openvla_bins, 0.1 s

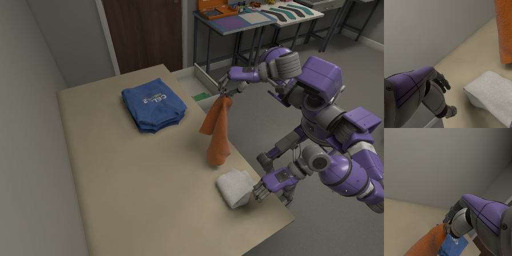R 119 -120 790, -42 55 72, -88 -45 -18, 0, tips 14 41 123, 21 55 125, 4 58 125, -12 51 122. L 264 237 813, -15 71 69, 93 -13 34, 43, tips 15 -18 124, 21 -76 126, 4 -76 126, -13 -76 122. Base. Camera 1697, 2 -69 -73

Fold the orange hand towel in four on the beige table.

128 128 128 128 128 128 0 128 128 128 128 128 128 128 128 128 128 128 128 128 128 128 128 128 128 114 128 128 128 128 128 128 128 128 128 128 128 128 128 128 128
